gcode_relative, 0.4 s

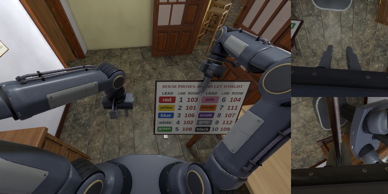R 411 -259 364, -45 26 -85, -88 0 47, 6. L 312 105 310, 0 0 -100, 0 100 0, 29. Base. Head 0 52. Camera 48 1 773, 61 0 -79, 0 -100 0

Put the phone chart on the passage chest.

T1 G91 G1 X-0.1 Y-0.1 Z0.0 A0.0 B0.0 C0.0 S0.0
T2 G91 G1 X-0.1 Y-0.1 Z0.0
M100 (base) -27.3 39.6 12.9
